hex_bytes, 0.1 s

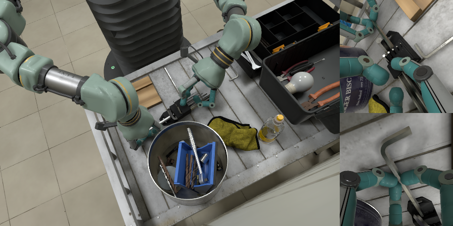R -147 638 239, 5 100 4, 40 -5 91, 2, tips 0 -7 133, 12 8 133, -6 2 132. L -29 607 325, -66 62 -44, -27 35 90, 10, tips 0 0 146, 16 -10 108, -16 -10 108. Base. Camera 643, -11 90 43, 99 12 0

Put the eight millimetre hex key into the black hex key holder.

7F780E802800800800FED800800800800800800800800800800800800800800800D25800800800800800800800800800800800800
